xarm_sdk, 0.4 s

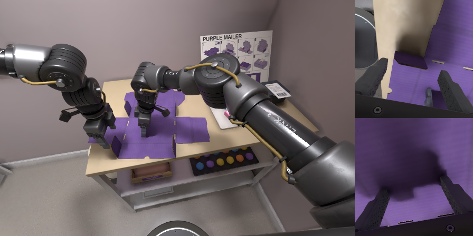R 569 118 856, 1 21 -98, -100 5 0, 80. L 464 226 944, 0 -1 -100, 100 -5 0, 78. Base. Head -4 49. Camera 124 -6 1411, 66 -4 -75, -7 -100 0
right.set_servo_cartesian([568.7, 118.2, 856.4, -179.9, 12.0, -92.6])
right.set_gripper_position(615)
left.set_servo_cartesian([464.3, 226.3, 944.0, 179.7, 0.3, 87.3])
left.set_gripper_position(600)
base.move(0.0, 0.0, 0.0)
head.move(-3.7, 48.6)

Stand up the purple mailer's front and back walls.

right.set_servo_cartesian([567.8, 117.5, 843.4, -180.4, 11.8, -92.6])
right.set_gripper_position(621)
left.set_servo_cartesian([461.6, 227.2, 940.1, 180.4, 0.4, 87.3])
